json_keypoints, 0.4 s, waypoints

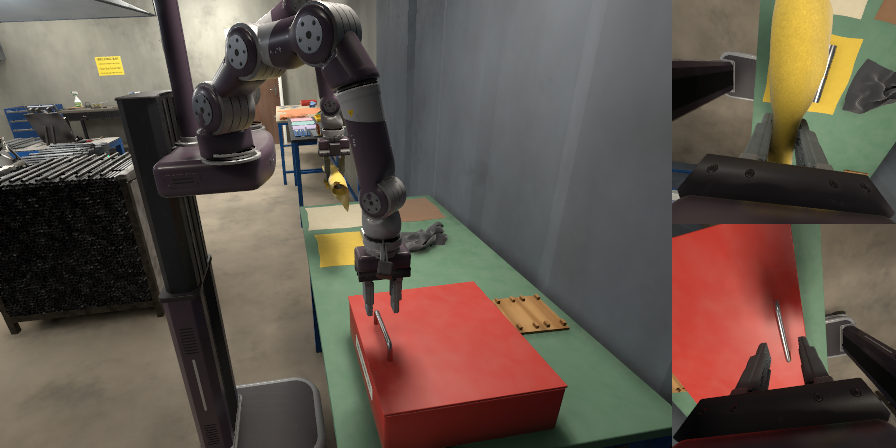R 337 -460 191, 0 1 -100, -100 2 0, 40. L 330 112 286, -1 0 -100, 100 -2 -1, 33. Base. Camera 180 -1053 631, 12 91 -40, 99 -14 -4
{"right": {"points": [336.3, -460.8, 310.7, 366.6, -460.6, 190.8, 306.6, -459.4, 190.7]}, "left": {"points": [331.3, 111.6, 406.4, 357.1, 111.6, 286.2, 303.8, 112.5, 286.6]}, "base": [0.0, 0.0, 0.000]}

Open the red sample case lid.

{"right": {"points": [326.0, -451.6, 310.5, 356.2, -451.3, 190.6, 296.2, -450.2, 190.5]}, "left": {"points": [331.7, 111.1, 407.2, 352.5, 111.3, 287.0, 309.1, 111.9, 287.3]}, "base": [9.7, -8.7, -0.001]}
